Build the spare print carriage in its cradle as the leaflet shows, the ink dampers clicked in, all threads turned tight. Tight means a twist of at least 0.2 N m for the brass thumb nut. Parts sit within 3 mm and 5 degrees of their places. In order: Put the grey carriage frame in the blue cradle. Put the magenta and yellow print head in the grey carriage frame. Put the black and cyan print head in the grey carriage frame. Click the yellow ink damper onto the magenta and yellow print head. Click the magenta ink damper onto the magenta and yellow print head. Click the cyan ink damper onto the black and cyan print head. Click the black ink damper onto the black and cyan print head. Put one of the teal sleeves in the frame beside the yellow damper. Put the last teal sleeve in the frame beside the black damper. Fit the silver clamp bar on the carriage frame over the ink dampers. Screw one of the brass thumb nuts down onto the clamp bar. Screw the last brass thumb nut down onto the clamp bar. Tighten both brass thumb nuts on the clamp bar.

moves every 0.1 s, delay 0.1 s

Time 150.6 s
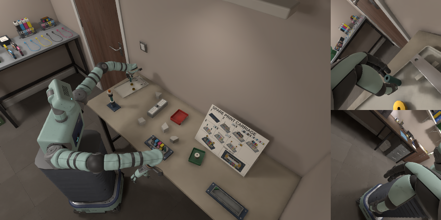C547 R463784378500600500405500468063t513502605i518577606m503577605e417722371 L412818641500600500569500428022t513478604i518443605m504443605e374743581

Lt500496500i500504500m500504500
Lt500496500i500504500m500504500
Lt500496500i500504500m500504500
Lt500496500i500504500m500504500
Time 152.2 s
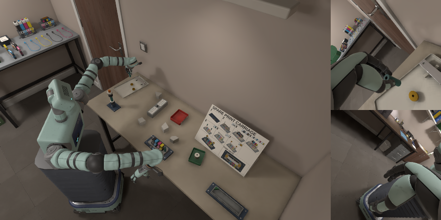C547 R463784378500600500405500468063t513502605i518577606m503577605e417722371 L416793629500600500569500428009t513470604i518450605m503449605e365732581

L518487448t501491497i500506498m501504499e507490495
L518495445e512491494
L518497444499500500500
L518498443499505500500
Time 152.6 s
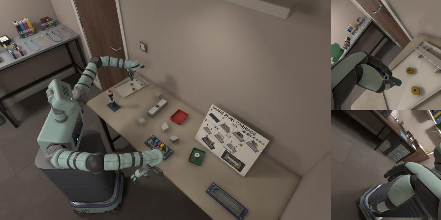C547 R463784378500600500405500468063t513502605i518577606m503577605e417722371 L425790606501600501569500427008t513470604i518450605m504449605e368728579

L517498444499510501500
L517498444499514500500
L518499444499517500500
L518499444499518500500
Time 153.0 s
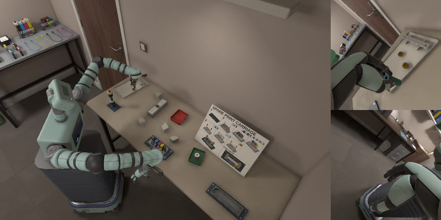C547 R463784378500600500405500468063t513502605i518577606m503577605e417722371 L433790582500600500553500415008t513470604i518450605m504449605e374726576

L518499444499518500500
L518499444499518500500
L518499444499518501500
L518499444499518501500
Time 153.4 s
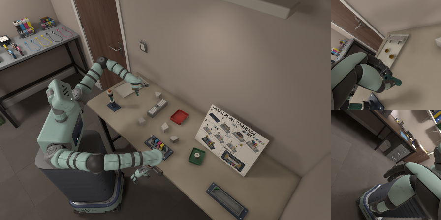C547 R463784378500600500405500468063t513502605i518577606m503577605e417722371 L441789558500600500527500404008t513470604i518450605m504449605e385723570

L518499444499518500500
L517499444499518499500
L517499445499518500500
L517499445500518500500
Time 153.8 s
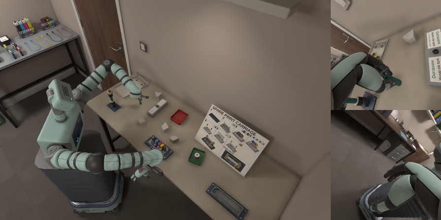C547 R463784378500600500405500468063t513502605i518577606m503577605e417722371 L449790533500600500500500400008t513470604i518450605m504449605e398722558

L518499445500518500500
L518499445499518500500
L517499446499518500500
L518498446499518499500
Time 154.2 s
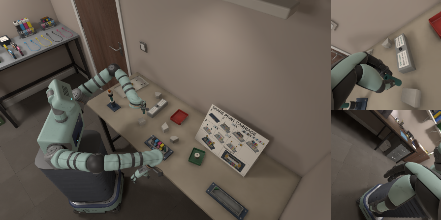C547 R463784378500600501405500468063t513502605i518577606m503577605e417722370 L457790509499600501473500404008t513470604i518450605m504449605e409722543

L518498446499518499500
L518499445499518500500
L518499446499518500500t502492497
L517500449499517499500
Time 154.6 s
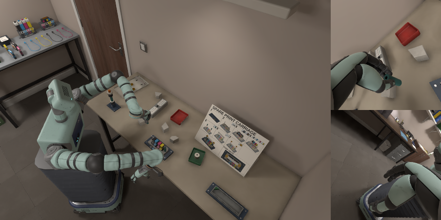C547 R463784378500600501405500468063t513502605i518577606m503577605e417722370 L466790485499600500448500415009t513470604i518450605m504449605e416723525

L515502453499516499500
L511506465499513499500
L507508478499509499500e506515486
L503505490
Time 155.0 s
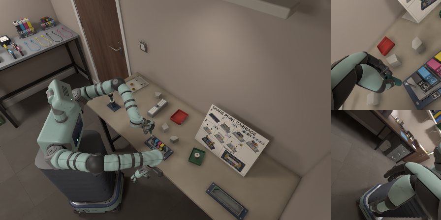C547 R463784378500600501405500468063t513502605i518577606m503577605e417721370 L471792468499600500432500426009t514470604i518450605m504449605e420727514

hold
hold
Lt501492498m500504498
hold
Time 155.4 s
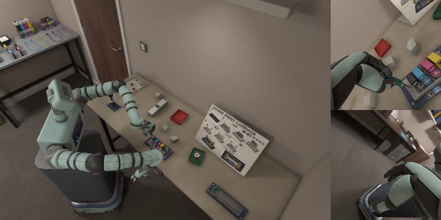C547 R463784378500600501405500468063t513502605i518577606m503577605e417721370 L472793468500600500432500427009t514470604i518450605m504449605e420728514

hold
L499499502
L499499503
hold
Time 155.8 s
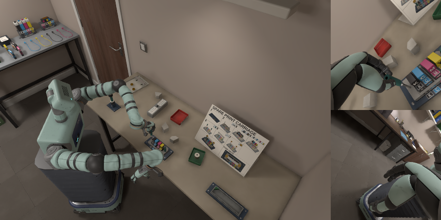C547 R463784378500600501405500468063t513502605i518577606m503577605e417721370 L472793468500600500432500427009t514471604i518450605m504450605e420728514

hold
hold
L499499501501500500500
L498500501502500500500
L498502501503500499500
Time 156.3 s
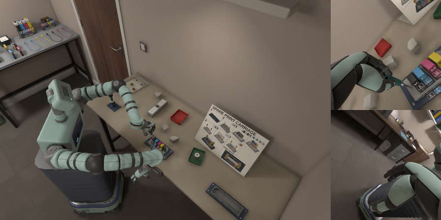C547 R463784378500600501405500468063t513502605i518577606m503577605e417721370 L472793468500600501432501427009t514471604i518450605m504450605e420728513

L499503500
L499504500t500491497
L499504501
L499503501
